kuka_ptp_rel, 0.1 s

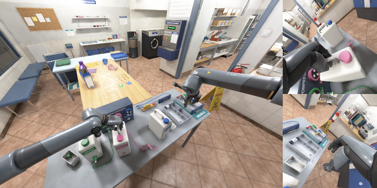R joints 85 73 -87 96 -117 81 -84, 601 -291 1239, -1 -1 -100, 62 -78 0, 52, tips 16 12 123, 27 81 124, 6 81 124, -13 40 67. L joints 10 66 -34 127 61 -50 -7, 464 173 1108, 1 -1 -100, -56 83 -1, 0, tips 13 -42 121, 24 -52 124, 6 -51 122, -14 -42 57. Torso joints 922. Base. Camera 139 6 1687, 77 3 -64, 4 -100 0

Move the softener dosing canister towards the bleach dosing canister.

R: PTP_REL {A1 0.03, A2 -0.02, A3 0.01, A4 0.02, A5 0.00, A6 0.06, A7 0.02}
L: PTP_REL {A1 0.18, A2 0.22, A3 0.27, A4 0.06, A5 0.49, A6 -0.15, A7 -0.07}
L: SET_thumb({thumb_x -2.9, thumb_y 11.9, thumb_z 4.0})
L: SET_index({index_x 0.9, index_y -7.2, index_z 1.7})
L: SET_middle({middle_x 0.0, middle_y -5.2, middle_z 1.4})
